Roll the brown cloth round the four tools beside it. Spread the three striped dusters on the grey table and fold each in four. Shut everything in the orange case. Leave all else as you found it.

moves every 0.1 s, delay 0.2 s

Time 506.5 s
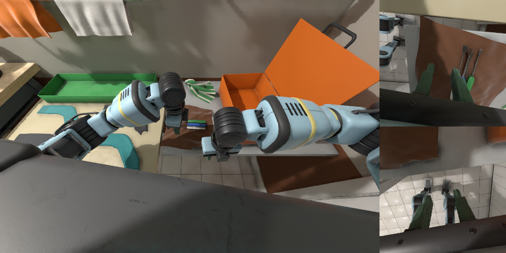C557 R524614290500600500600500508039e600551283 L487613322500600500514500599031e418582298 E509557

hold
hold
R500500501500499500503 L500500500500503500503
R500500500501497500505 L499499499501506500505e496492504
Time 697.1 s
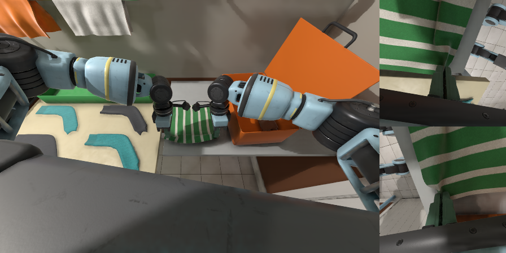C557 R529620317507597476499524597003e588554288 L476620316500597476502476403002e409534310 E509557

R504506498508499495500 L504507497508500500500
R503506498508499495500 L504507498508500500500
R503506498507499496500 L502507498507500500500
R502506499506500497500 L502506499506500500500
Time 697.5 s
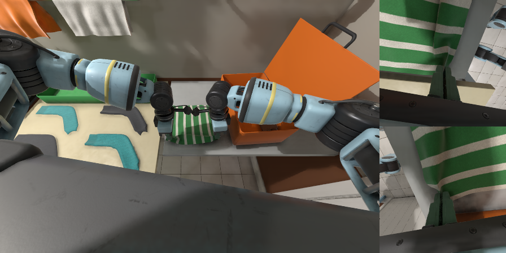C557 R531623316513598487498513599003e589554287 L478623315500599487502487401002e411532311 E509557

R501506499506500497500 L501506499505500499500
R500506499505500497500 L501507499505500500500
R500506500505500498500 L500507499505500500500
R500506500505500498500 L500505499505500500500
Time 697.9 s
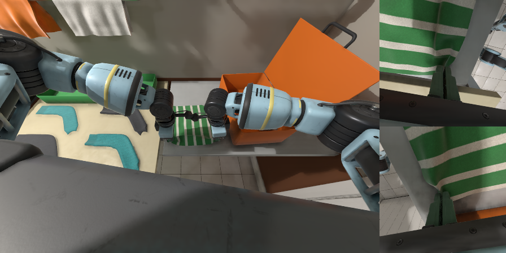C557 R532625316518598496499505600003e590554287 L479625315500600495502495400002e412533311 E509557

R501504499504500498500 L500504499504500500500
R500502499
hold
hold
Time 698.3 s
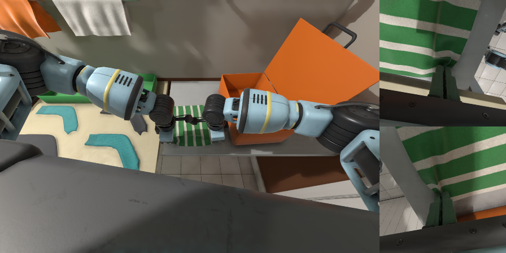C557 R532627315520598501498499600003e590555287 L479627314500600501502501400002e412533312 E509557

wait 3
R500501500 L500501500
hold
R500501500500500500510 L500501499500500500510
R500499498500500500505 L500501498500500500506
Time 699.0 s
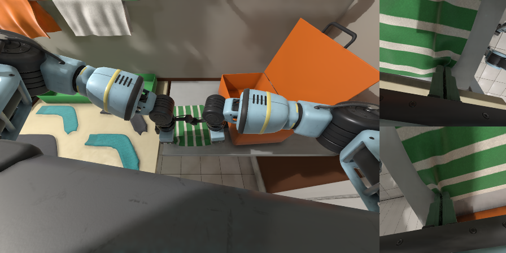C557 R532627315520598501498500600003e589555287 L479627314500600501502501400002e412533311 E509557

R500499496500500500504 L499501496500500500504
R500500496 L500501496
R501501496500500500505 L500501496500500500505
R501501496 L500501496
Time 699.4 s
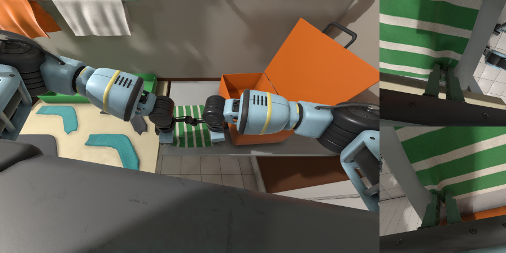C557 R532627314520598501498500600012e590555287 L479627313501600501502501400012e412533311 E509557

R500501496500500500506 L500501496500500500506
R500502496 L500501496
R501502496500500500506 L500501496500500500506
R501502496 L500501496
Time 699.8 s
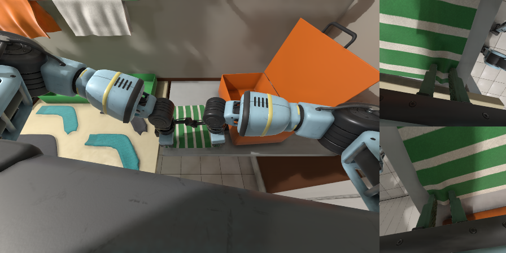C557 R532628313520598501498499600023e591556287 L479628311501600501502501400023e412534311 E509557

R500502496500500500505 L500501496500500500505
R500501496 L500501497
R500501496 L500500497
hold
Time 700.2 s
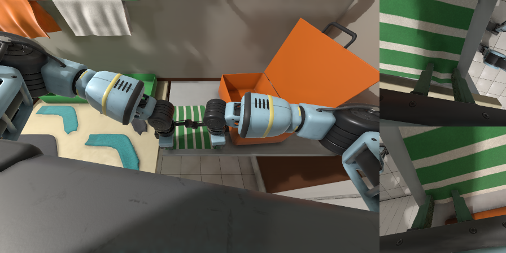C557 R532628311520598501498499600034e591556286 L479628310501600501502501400034e412534311 E509557

hold
hold
R500499500 L500498500
R500495500 L500494501
R499490500500500501500 L500489501499500501500
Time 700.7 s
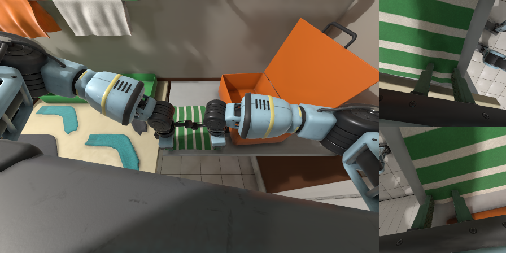C557 R532627310520598501498500600034e591556286 L479628309501600501502501400034e412534311 E509557

R498487500 L500486501
R497487500500503502500 L502487505500503500500
R496489500500507502500 L503488510500507500500
R494492500500511502500 L505491515500511500500
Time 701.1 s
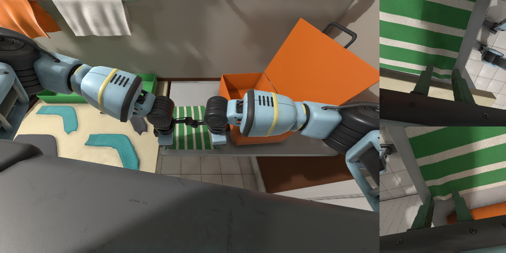C557 R531623310518598500500499600034e592554286 L479622310500600500500500400034e411531311 E509557

R492494500501515502500 L506494519500515500500
R491495500501517503500 L507495521500517500500
R491495500501517503500 L507494522500518500500
R491495500501518503500 L507494522500518500500e509496502
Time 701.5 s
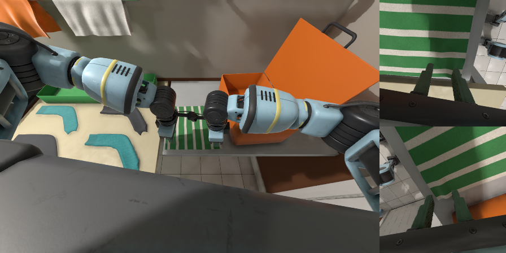C557 R528619310515599498521499598034e592554287 L481619318500600500479500402034e413530311 E509557

R491495500502518503500 L507495522500517500500e509495502
R491495500502517503500 L508495522500517500500
R491495500501517503500e498500501 L507495521500518500500
R491495500501518503500e498499501 L507495521500518500500
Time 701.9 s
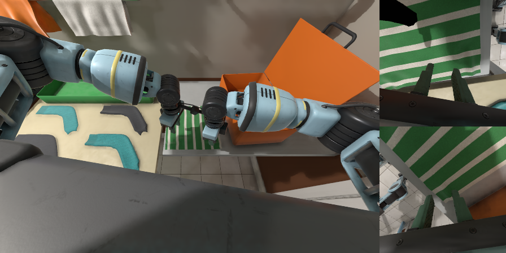C557 R524617310510599497545498589034e591556287 L485617328500600500455500411034e417529312 E509557

R491495500501518503500 L507495522500518500500
R491497500501517502500 L508497521500517500500
R490498500501517502500 L509498520501517500500
R489501500502517501500 L510501519501518500500
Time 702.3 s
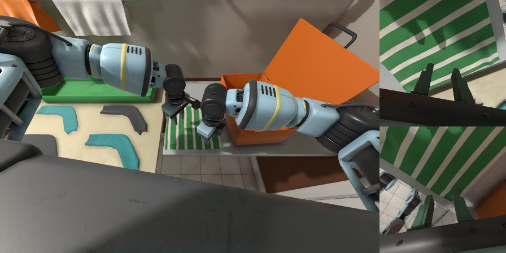C557 R520615310505600496568499574034e589556287 L488615337500600499433499426034e421530313 E509557

R488503501502517501500 L511503518500518500500
R488504501501518501500 L511504518500517500500
R488504501501518501500 L512504518500518500500
R488504501501517500500 L512504517501518500500e519505502
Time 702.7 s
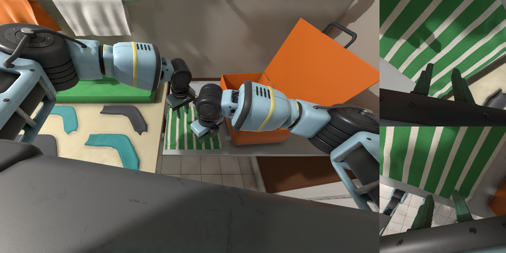C557 R515616311502600497585500553034e586559287 L492616345500600499416499446034e428533315 E509557

R488504501502518500500 L512504517501518500500
R488504501502518501500e491503502 L511503518500517500500
R488504501501517501500 L512504518500517500500
R488504501501517500500 L512504517500517500500
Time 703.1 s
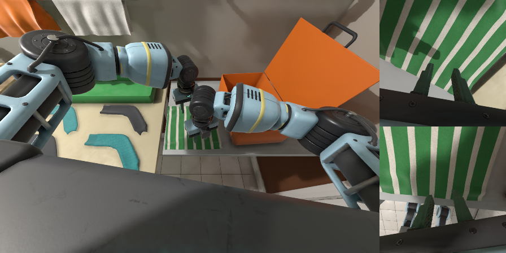C557 R510618311501600498596499529034e582561288 L497617353499600499404499471034e436536315 E509557

R488504500501517500500 L511505516500517500500
R491503501501513501500 L508503513501513500500
R494502500501508501500 L506502509501509500500
R497501500501504500500
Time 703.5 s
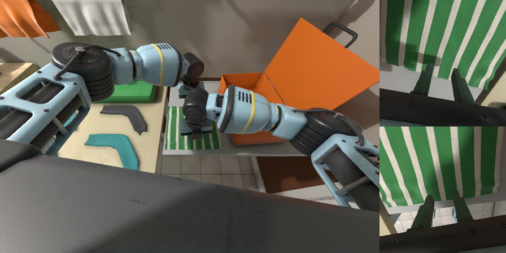C557 R505619311500600499600500506034e578563288 L502619359499600499400499494034e445541314 E509557

hold
R500500500500500500500 L500500500
hold
hold
R500503500 L500503500500501499500
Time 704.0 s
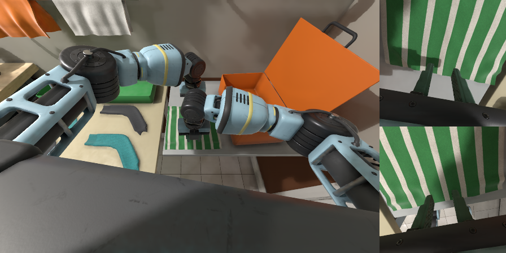C557 R504619311500600500600500502034e577563288 L502619361499600500400499497034e446542314 E509557

R500506499500501500500 L499506501
R500509498 L499509501500501500500
R500510498 L500509501500501500500
R500510497500501500500 L499510500
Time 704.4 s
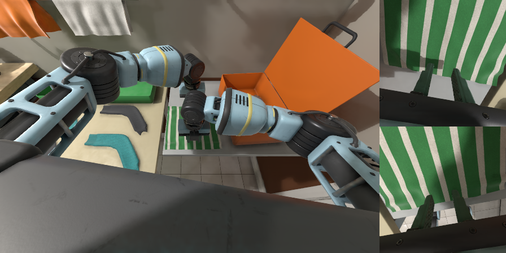C557 R504622311500600500600500501034e577564288 L502622361500600500400500499034e446543314 E509557

R499510497 L499510500500501500500
R499509498 L499509501
R500507499 L499507501500501500500
R500504499
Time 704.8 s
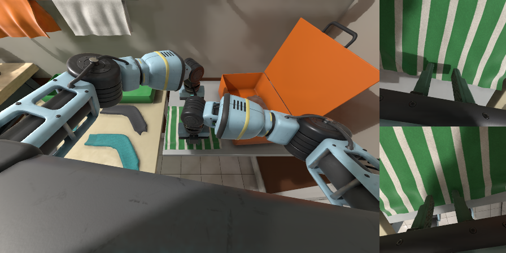C557 R504626310500600500600500500034e577567287 L502626361500600500400500500034e447546314 E509557

L500501500
L500500500
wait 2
R499501500500501500500 L498501500
R498501499 L497502500501499500500e498497501
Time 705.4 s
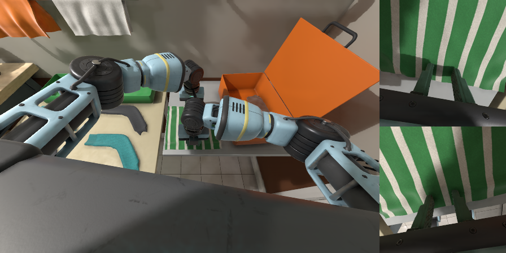C557 R504627310500600500600500500034e577567287 L502627361500600500400500501034e447547314 E509557

L498502500
hold
hold
R500501500 L500501499
